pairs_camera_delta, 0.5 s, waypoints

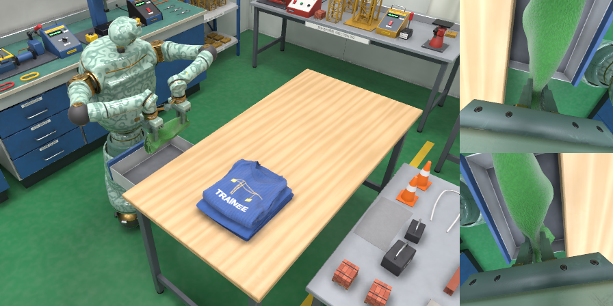R -357 -74 1839, 1 77 64, 77 41 -50, 15. L -243 -162 1942, 1 76 64, -77 -41 49, 16. Base. Camera 2033, -1 -76 -65

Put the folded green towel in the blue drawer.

R: position x=+0 y=+1 z=+0 rotation rx=+0.1 ry=+0.0 rz=+0.0 grip=-5 | L: position x=+1 y=+0 z=+1 rotation rx=+0.0 ry=-0.1 rz=-0.1 grip=-6 | base forward=-10 left=-65 turn_left=+0.1
